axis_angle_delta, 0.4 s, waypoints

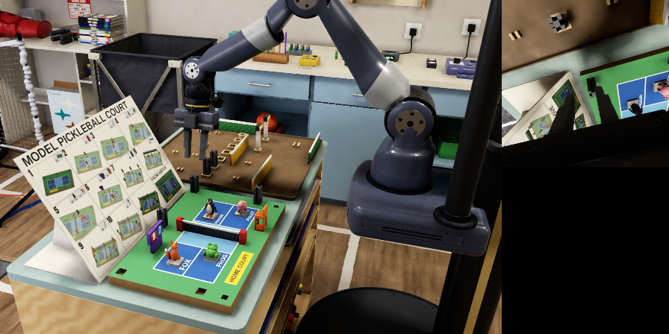R 592 53 120, 1 21 -98, -100 3 0, 32. Base. Camera 120 1118 656, 25 -86 -44, -96 -29 1

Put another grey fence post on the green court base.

position: 0.4 -14.4 -2.1; rotation: 1.00 0.02 0.07 8.2
base: 0.0 0.0 0.0
